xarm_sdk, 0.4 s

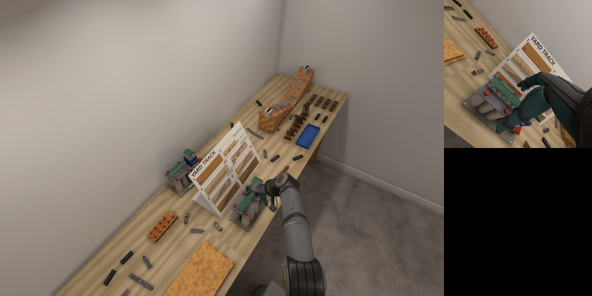R 367 -300 219, -1 1 -100, 100 1 -1, 81, tips 13 -8 104, 18 86 105, 3 87 106. Base. Camera 160 112 1091, 44 -48 -76, -80 -60 -8
arm.set_servo_cartesian([367.0, -299.5, 219.4, -179.5, -0.7, 90.5])
arm.set_gripper_position(850)
arm.move_thumb(12.9, -8.0, 104.0)
arm.move_index(18.1, 86.1, 105.3)
arm.move_middle(3.1, 86.6, 105.5)
base.move(0.0, 0.0, 0.0)

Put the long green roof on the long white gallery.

arm.set_servo_cartesian([365.2, -299.6, 221.3, -179.3, -0.9, 90.6])
arm.move_thumb(12.9, -10.5, 102.9)
arm.move_index(18.1, 88.9, 104.6)
arm.move_middle(3.1, 89.8, 105.3)
